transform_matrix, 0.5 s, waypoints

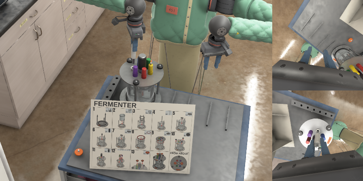R 602 -137 329, 0 0 -100, -88 -47 0, 20. L 589 214 289, 0 0 -100, 46 -89 0, 40. Base. Camera 1897 185 1304, -71 -17 -68, -25 97 2
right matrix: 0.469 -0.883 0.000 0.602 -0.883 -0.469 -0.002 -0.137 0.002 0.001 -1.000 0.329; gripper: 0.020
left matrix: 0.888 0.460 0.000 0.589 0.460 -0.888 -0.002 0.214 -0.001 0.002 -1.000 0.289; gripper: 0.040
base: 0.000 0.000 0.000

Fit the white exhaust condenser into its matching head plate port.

right matrix: 0.480 -0.877 0.000 0.601 -0.877 -0.480 0.000 -0.139 0.000 0.000 -1.000 0.310; gripper: 0.000
left matrix: 0.888 0.460 0.000 0.588 0.460 -0.888 -0.001 0.212 -0.001 0.000 -1.000 0.289
